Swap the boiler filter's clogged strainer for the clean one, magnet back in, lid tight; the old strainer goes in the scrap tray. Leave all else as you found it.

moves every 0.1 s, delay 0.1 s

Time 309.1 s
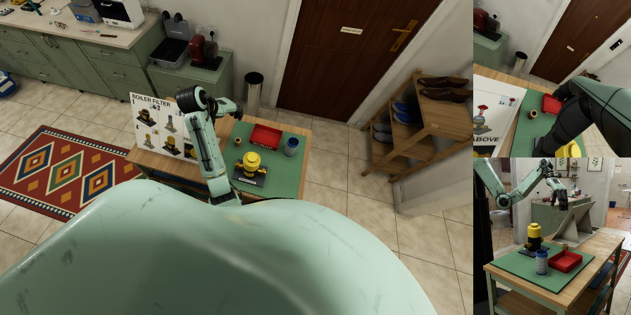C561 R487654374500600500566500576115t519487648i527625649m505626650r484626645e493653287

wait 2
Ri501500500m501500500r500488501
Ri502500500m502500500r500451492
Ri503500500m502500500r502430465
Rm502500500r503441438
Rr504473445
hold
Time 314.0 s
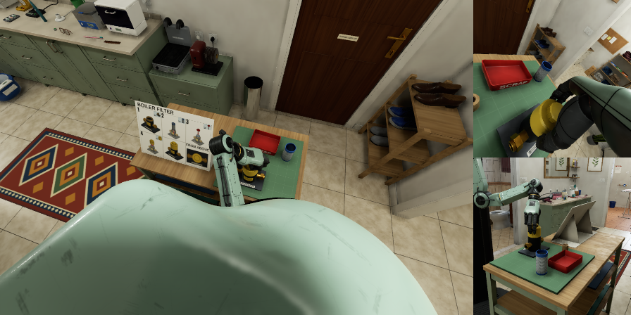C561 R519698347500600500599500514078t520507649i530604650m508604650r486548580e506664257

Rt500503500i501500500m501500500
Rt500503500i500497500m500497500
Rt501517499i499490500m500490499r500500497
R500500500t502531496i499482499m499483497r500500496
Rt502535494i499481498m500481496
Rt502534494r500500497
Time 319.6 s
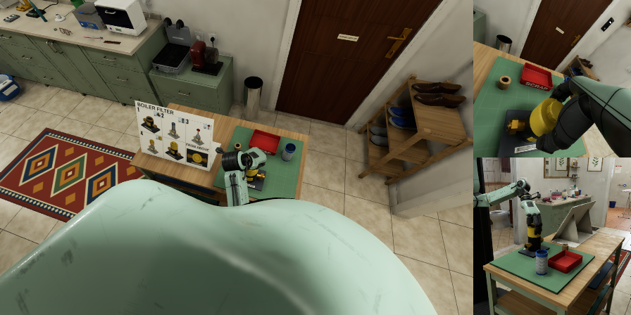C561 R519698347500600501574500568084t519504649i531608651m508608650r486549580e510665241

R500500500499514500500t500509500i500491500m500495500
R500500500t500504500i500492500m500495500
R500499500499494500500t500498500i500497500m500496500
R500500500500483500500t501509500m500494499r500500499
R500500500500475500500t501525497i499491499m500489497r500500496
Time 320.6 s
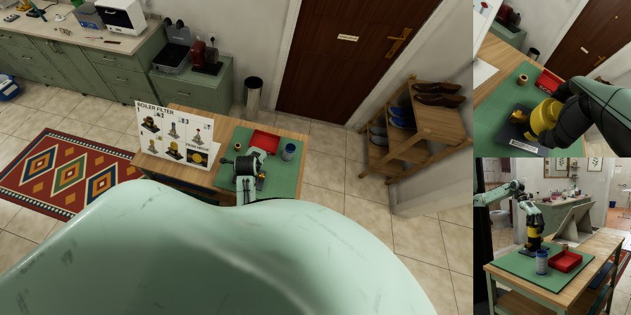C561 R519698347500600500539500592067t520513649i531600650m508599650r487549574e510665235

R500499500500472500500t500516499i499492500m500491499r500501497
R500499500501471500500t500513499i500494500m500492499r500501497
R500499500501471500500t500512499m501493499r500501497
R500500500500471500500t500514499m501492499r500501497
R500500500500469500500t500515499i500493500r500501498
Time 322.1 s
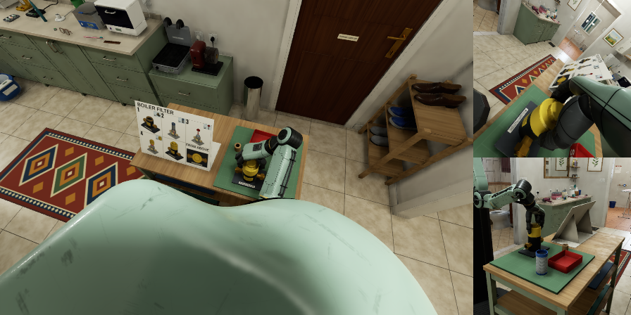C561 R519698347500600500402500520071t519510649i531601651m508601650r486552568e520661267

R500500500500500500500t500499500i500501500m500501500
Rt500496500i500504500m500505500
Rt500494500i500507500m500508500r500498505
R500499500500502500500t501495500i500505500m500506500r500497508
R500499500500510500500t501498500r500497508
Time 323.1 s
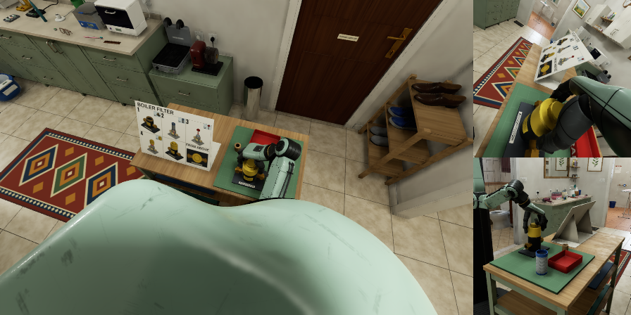C561 R519698347500600499424500565084t519504649i531608650m508608650r486548579e516664257

R500500500501537500500
R500500500501535499500
R499499499500533499500
R499499499500531499500
R500500500501530499500
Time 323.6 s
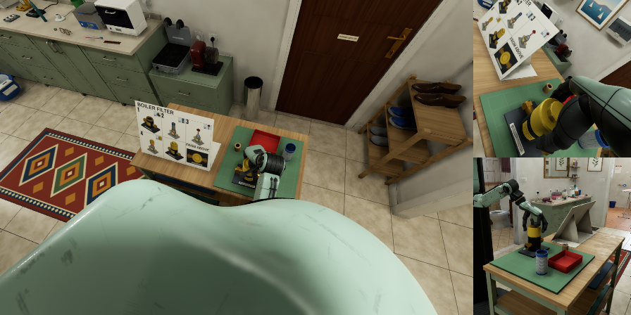C561 R519698347499600499482501598084t519504649i531608650m508608650r487548580e510665240

R500500501501529500500
R500500500501528500500
R500500500500528499500
R500500500500529499500
R500500500500530500500
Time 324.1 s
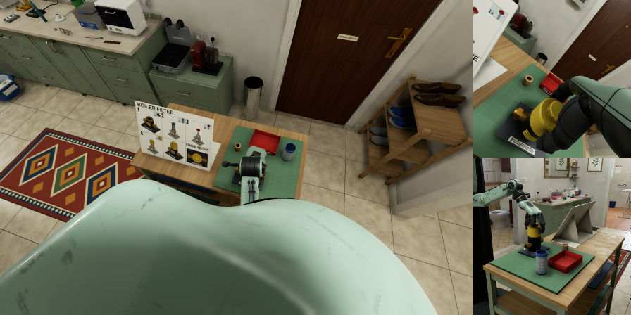C561 R519698347500600500537500593084t519504649i531608650m508608650r486548580e510665235

R500500500500531500500
R500500501500533500500i500502500
R499500501499530500500t500504500i500498500m500496500
R499500501499524500500t500507500i500494500m500493500
R500500500499515500500t500504500i500491500m500495500
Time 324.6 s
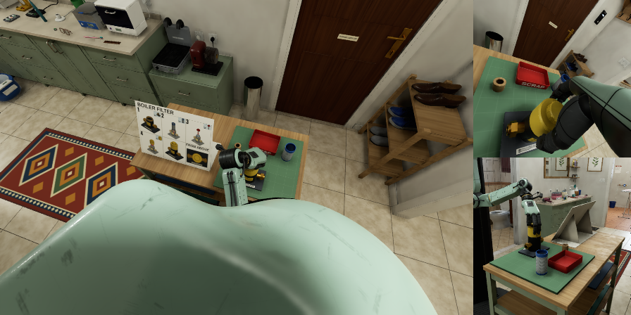C561 R519698347499600501580500560083t519505649i531608650m508607650r486548580e510665243

R500500500t500504500i500492500m500495500
R500499500499494500500t500504500i500497500m500496500
R500500500500484500500t500501500i500501499m500499499
R500500499500476500500t501515499i499494499m500493498r500500498
R500500499500470500500t501529497i499486499m500487497r500500496
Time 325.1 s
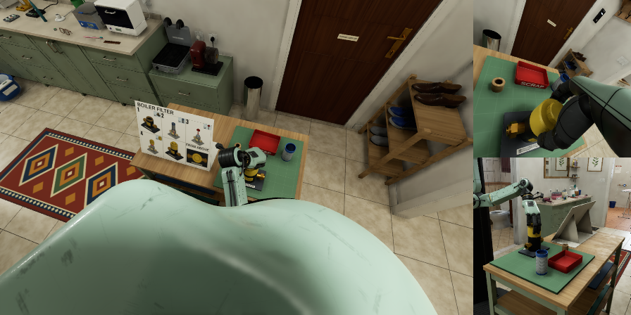C561 R519698347499600500578500562071t520510649i531601650m508600650r486548580e509665244

R500500500500467500500t501534495i499483499m500483497
R500499500501468500500t501529496i499485499m500486497r500500496
R500499500501470500500t501527496m500485497r500500497
R500500500501471500500t501522497i499488499m500488498r500500497
R500500500501471500500t500519498i499490499m500489498r500501497
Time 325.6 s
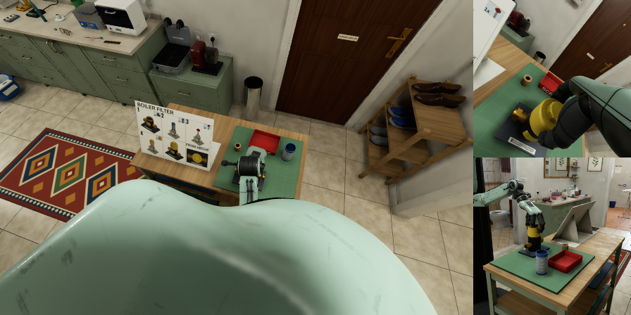C561 R519698347500600499529501596067t520513649i531600650m508599650r487548574e510665235

R500499499500471500500t500517499m500490499r500501497
R500500500500471500500t500516499m500491499r500501497
R500500500500471501500t500514499i500491500r500501497
R500500499500469501500i500492500m500492499
R500500499500467500500r500501498
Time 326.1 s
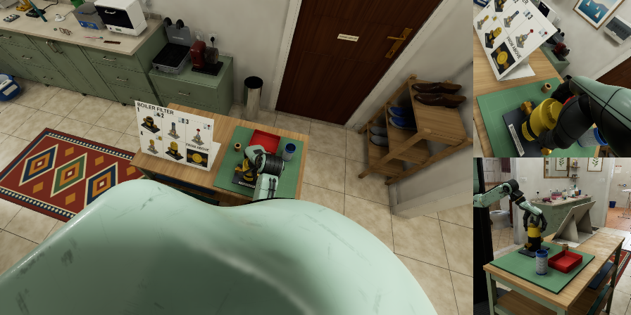C561 R519698347500600500473500596068t519512649i531600650m508599650r486550569e510665239

R500500499500465500500r500502499
R500500500500463500500
R500500500499462500500
R500500499499462500500
R500500500500464500500t501509500i500495500m500495499
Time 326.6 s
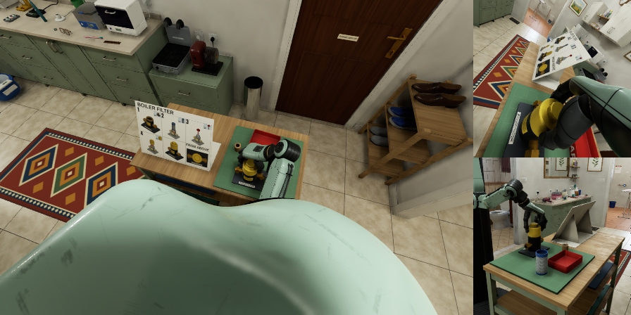C561 R519697347500600500417500556068t518512649i531600650m508599650r486552568e516664255

R500500500499471500500t500501500i500499500m500499500
R500500499499480500500t500499500i500501500m500501500
R500500499499491501500
Ri500501500m500501500
R500500500500500500500t500499500i500501500m500501500
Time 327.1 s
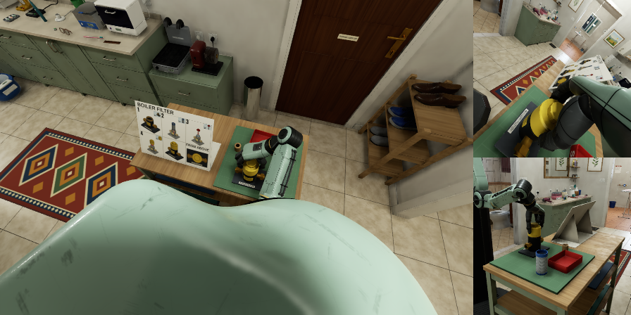C561 R519697347499600500402499520072t518510649i531601650m507601650r486552568e521661268

Rt500496500i500504500m500504500
Rt501493500i500507500m500508500r500498505
R500500500500504500500t501495500i500505500m501506500r500499506
R500500500500512500500t501498500r500499506
R500500500500521500500r500499506
R500500500500531500500r500498505
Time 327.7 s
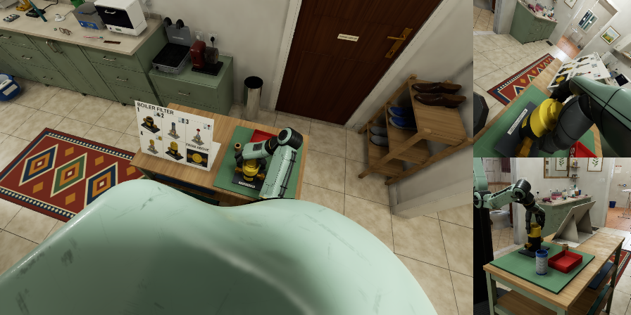C561 R519697347500600500403500525084t519504649i531607650m508608650r486551573e520661266

R500500499500537500500r500498504
R500499499501539499500
R500499500501538499500r500500501
R500500500501536500500r500500501
R500500500501535500500
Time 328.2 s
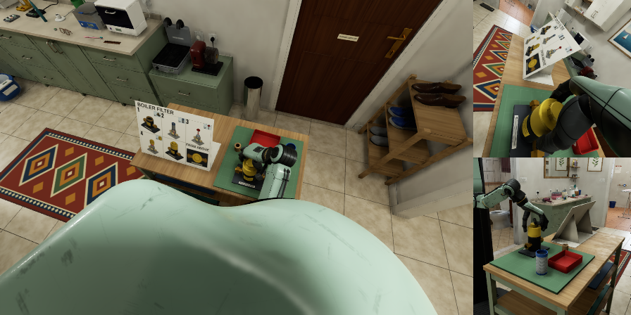C561 R519697347500600499443500582084t519504649i531607650m508608650r487548579e513665248

R500500500501533499500
R500500500500532499500
R500500500500531500500
R500500500501529499500
R500500500501528499500
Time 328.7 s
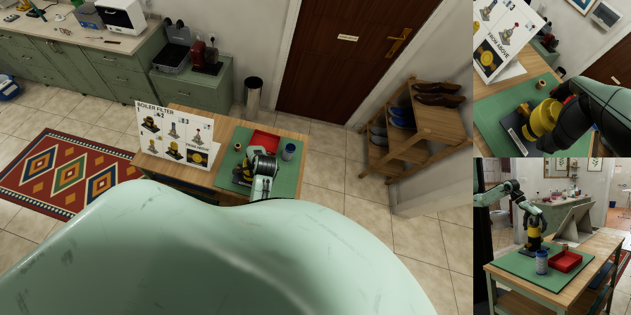C561 R519697347499600499503501600084t519504649i531607650m508608650r487548580e509665236

R500500500500529500500
R500500500500529500500
R499500501500530499500
R499500501500532499500
R500500501499532500500t500502500i500499500m500498500
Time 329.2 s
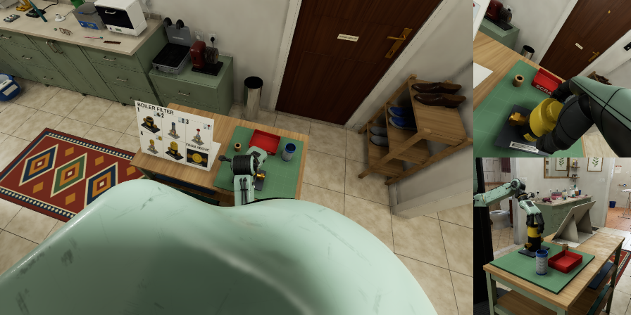C561 R519697347500600500556500583084t519504649i531607650m508608650r487548580e510665237

R500500500499528500500t500505500i500495500m500495500
R500500500499522500500t500508500i500492500
R500500500499512500500t500505500i500496500m500495500
R500500500499502500500t500504500i500496500m500495500
R500500500500491500500t501500500i499500500m500499500
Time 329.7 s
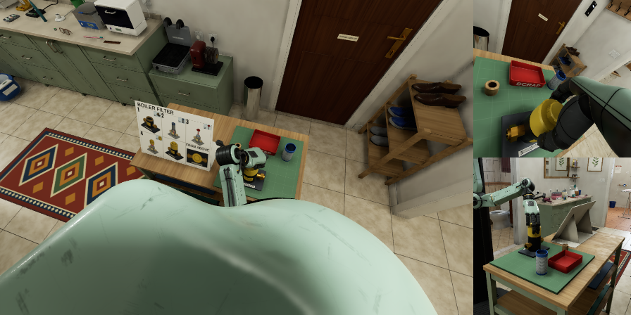C561 R519697347500600500587500549073t519509649i531601650m508603650r487548580e509665247

R500500500500481500500t501513500i499493500m500495499r500500498
R500500500500474500500t501527497i499487499m500489498r500500496
R500500500500469500500t502536494i499482498m499484496
R500500500500468500500t501532495i499484498m499486497r500500496
R501500500501469500500t501530495i499483498r500500497
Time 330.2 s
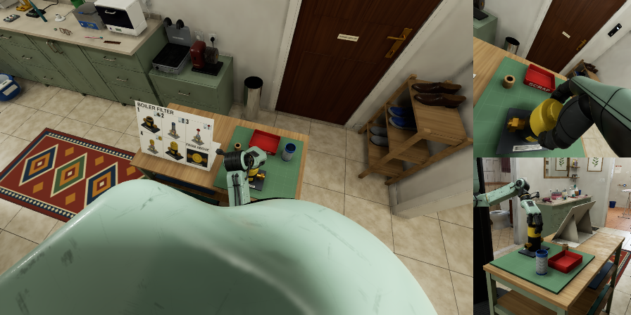C561 R519697347500600500568500574068t520512649i530600650m508599650r487548577e510665239

R501500500501470500500t500524497i499486499m500489498r500500497
R500500500500471500500t500521498i500488499m500491499r500501497
R501500500500471501500t500517498i500490499m500492499r500501497
R501500500500471501500t500514499i500492499m500494499r500501497
R500500500500470500500t500513499r500501497
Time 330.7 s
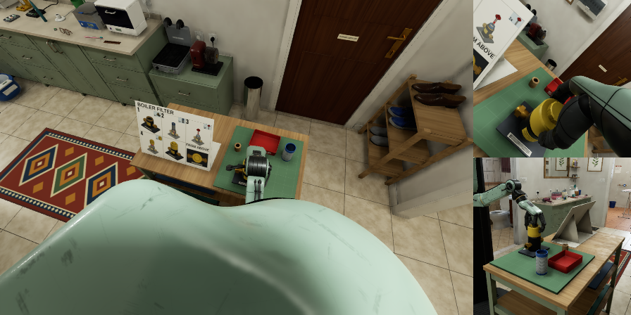C561 R519697347500600500510500600068t519512649i531599650m508599650r487549571e509665235

R500500500500469500500t499512499
R500500500500467501500i499492500m500495499r500501498
R501500500500466501500t500513499m500494499r500502499
R501500500500464500500t500514499
R501500500499462500500t500515499
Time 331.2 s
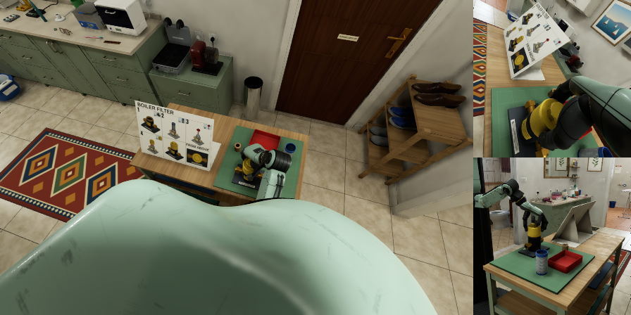C561 R519697347500600500450500587068t519512648i531599650m508599650r486551568e512665245

R501500500499462500500i499491499m500493499
R501500500499462501500t500514499m500494499
R500500500499466501500t500506500i500496500m500497500
R500500500499474500500t500499500i500500501m499500500
R500500500499484500500i500501500m500501500
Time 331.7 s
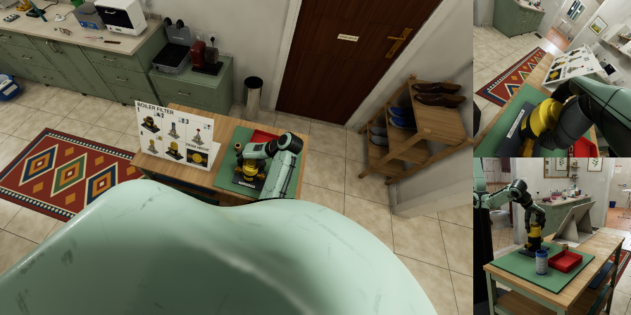C561 R519697347500600501406499534069t519512648i531600650m508600650r486552568e519662264

R500500500m500501500
Rt500499500i500501500m500501500
Rt500498500i500502500m500502500
Rt500494500i500506500m500506500r500499502
R500500500500505500500m500506500r500498506
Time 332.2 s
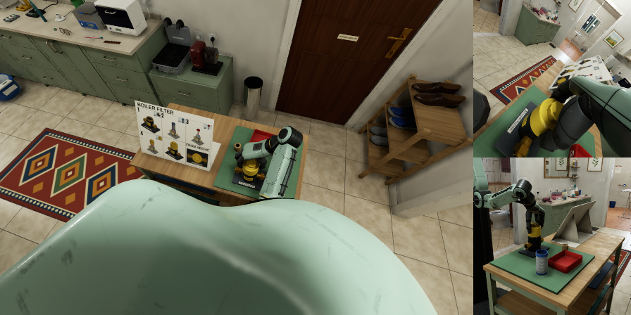C561 R519697347500600500402500520074t519509648i531603650m508602650r486552568e521661268

R500500500500514500500r500497508
R500500499500525500500t500499500r500498508
R500500499500534500500r500499506
R500500499500537500500
R500499500500538500500
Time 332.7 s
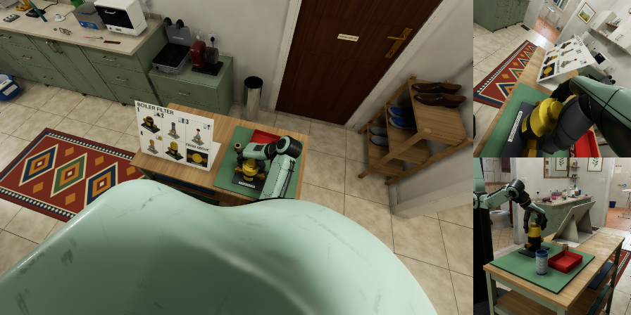C561 R519697347499600499419500559084t519504648i531607650m508607650r487549578e517663259

R500500500500538499500r500500501
R500500500501537499500
R500500500501535499500
R500500499501533500500
R500500500501531500500
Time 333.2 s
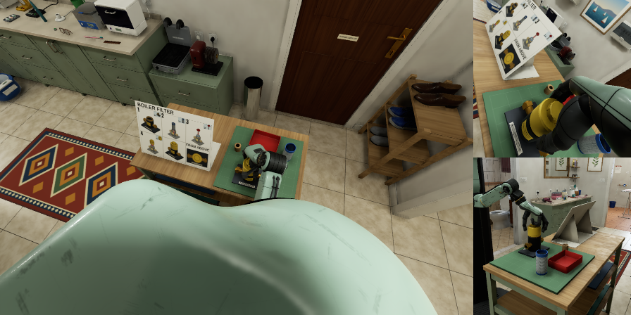C561 R519697347500600499477501597084t519504648i531607650m508607650r487549580e510665241

R500500500501530499500
R499500500500530499500
R499500500500530499500
R500500500500529499500
R500500500500529500500
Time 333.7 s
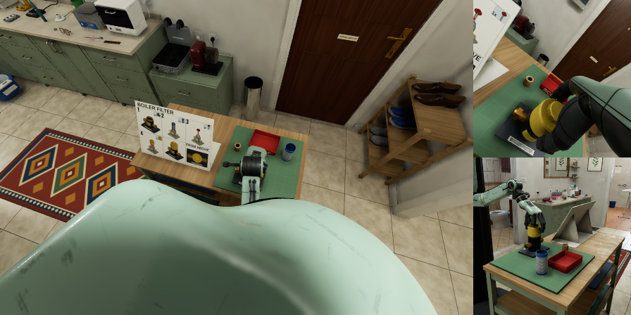C561 R519697347500600500535500594084t519504648i531607650m508607650r487549580e510665235

R500500500500531500500
R500500501500532500500
R499500501500531500500t500504500i500497500m500497500
R499500501499526500500t500506500i500495500m500495500
R499500500499518500500t500506500i500495500m500495500
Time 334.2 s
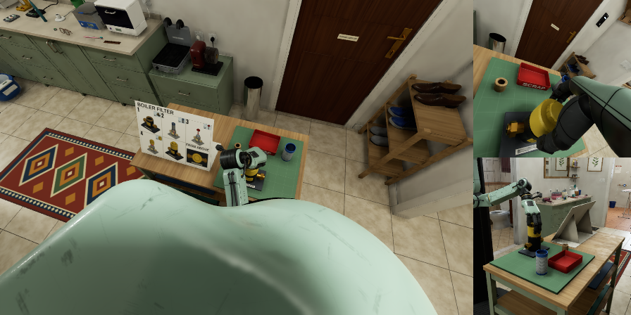C561 R519697347499600501581500559081t519506648i531606650m508606650r487549580e510665242

R500500500499508500500t500505500i500495500m500495500
R500500500499497500500t500505500i500495500m500495500
R501500500499487500500t501503500i500499500m500499500
R501500499500478500500t501515500i499494500m500495499r500500498
R500500499500471500500t501528497i499488499m500489498r500500496
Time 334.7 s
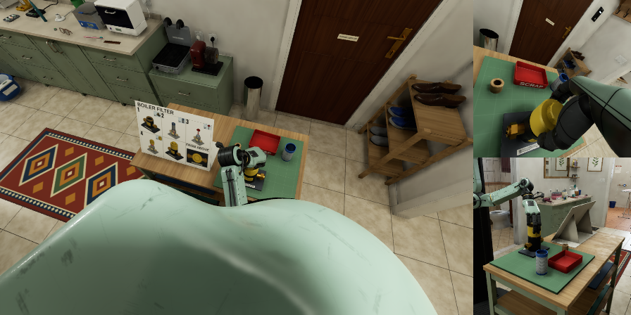C561 R519697347500600500582500557071t520510648i531600650m508600650r487549580e509665245

R500500499500468500500t501532496i499485499m500487498
R501500500501468500500t500528496i499486499r500500496
R501500500501470500500t500527496i499485499m500487498r500500497
R501500500500470500500t500523497i499488499m500489498r500500497
R501500500500470500500t499520498i499489500m500490499r500501497
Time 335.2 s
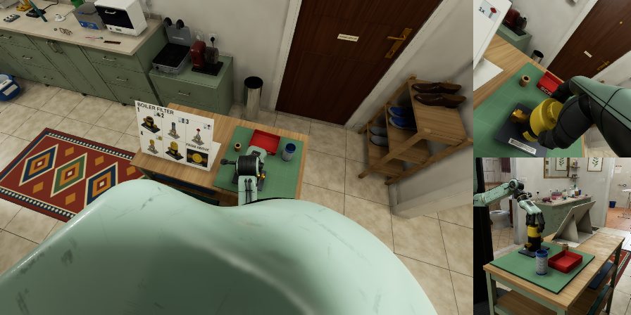C561 R519697347500600499533500594067t520513649i531600650m508599650r487549574e510665235

R500500500501470501500t499517499i499490500m500491499r500501497
R500500500501469501500m500492499r500501497
R501501500500469500500t500516498i499491499r500501497
R501501500500469500500
R501501501500467500500
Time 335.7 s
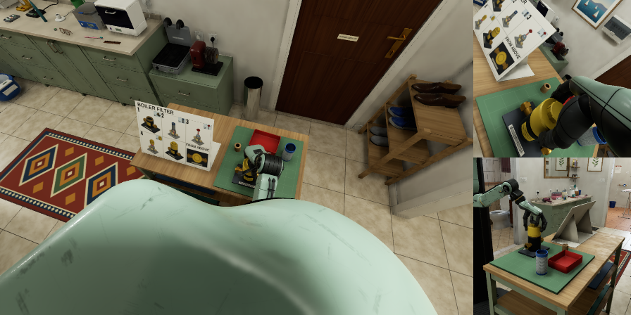C561 R519697347500600500475500597068t519512649i531600650m508600650r487550569e510665239

R501500500499464500500t500516499r500501499
R501500500499462501500i500492500m500493499
R500501501499462501500t500515499
R500500500499461500500
R500500500500463500500t500510500i499495500m500496500
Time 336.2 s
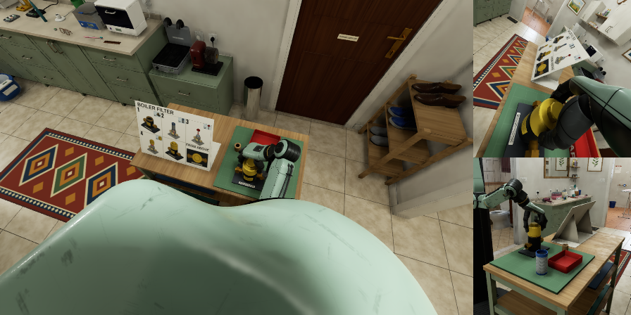C561 R519697347500600500418500558068t519512648i531600650m508599650r487551568e516664255

R500501501499470501500t500502500i500499500m500499500
R500500500499479500500t500499500i500501500m500501500
R500500500499489500500
Ri500501500m500501500
Rt500499500i500501500m500501500
